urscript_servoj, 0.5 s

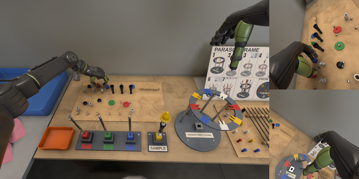R joints 108 63 -69 120 -96 98 -125, 423 -253 412, 0 0 -100, 100 0 0, 96, tips 15 -12 123, 21 106 124, 4 106 125, -13 107 122, -28 104 102. L joints 72 31 -82 48 113 -59 -66, 616 196 67, 2 1 -100, -34 94 0, 27, tips 15 -26 125, 24 -68 125, 6 -67 125, -10 -40 66, -22 -39 59. Torso joints 418. Base. Head 0 49. Camera 102 -1 618, 66 0 -75, 0 -100 0
servoj([1.8835, 1.0955, -1.1976, 2.0859, -1.6670, 1.7093, -2.1854]) # right
rq_move(0) # right
set_thumb([0.015, -0.012, 0.123]) # right
set_index([0.021, 0.106, 0.124]) # right
set_middle([0.004, 0.106, 0.125]) # right
set_ring([-0.013, 0.107, 0.122]) # right
set_little([-0.028, 0.104, 0.102]) # right
servoj([1.2538, 0.5383, -1.4240, 0.8397, 1.9640, -1.0233, -1.1545]) # left
rq_move(183) # left
set_thumb([0.015, -0.026, 0.125]) # left
set_index([0.024, -0.068, 0.125]) # left
set_middle([0.006, -0.067, 0.125]) # left
set_ring([-0.010, -0.040, 0.066]) # left
set_little([-0.022, -0.039, 0.059]) # left
set_torso([0.418])
set_base([0.000, 0.000, 0.0000])
set_head([-0.0012, 0.8500])

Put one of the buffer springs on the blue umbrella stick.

servoj([1.2442, 0.4962, -1.4084, 0.7536, 1.9840, -1.0639, -1.2131]) # left
rq_move(184) # left
set_middle([0.006, -0.068, 0.125]) # left
set_little([-0.022, -0.040, 0.059]) # left
